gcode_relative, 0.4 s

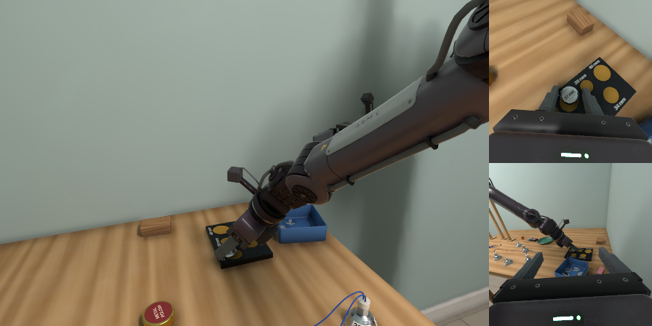R 434 -4 193, 31 95 -10, 95 -31 -2, 110. L 543 306 28, 63 10 -77, 15 -99 0, 47. Camera 208 722 392, 54 -78 -33, -82 -57 -1

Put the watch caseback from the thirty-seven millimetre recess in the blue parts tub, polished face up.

T1 G91 G1 X0.0 Y0.1 Z0.0
T2 G91 G1 X0.1 Y-0.7 Z0.0 A0.0 B0.0 C0.0 S40.9
